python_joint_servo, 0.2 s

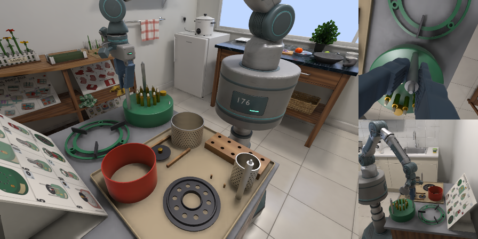R joints 48 40 95 0 44 149, 427 -436 175, 1 0 -100, -30 -95 0, 15. Torso joints 272. Base. Camera 917 19 454, -75 -35 -56, -43 90 2
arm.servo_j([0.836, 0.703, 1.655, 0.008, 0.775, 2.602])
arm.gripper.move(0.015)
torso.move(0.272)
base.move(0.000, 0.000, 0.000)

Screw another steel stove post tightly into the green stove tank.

arm.servo_j([0.836, 0.705, 1.663, -0.004, 0.771, 2.926])
arm.gripper.move(0.009)
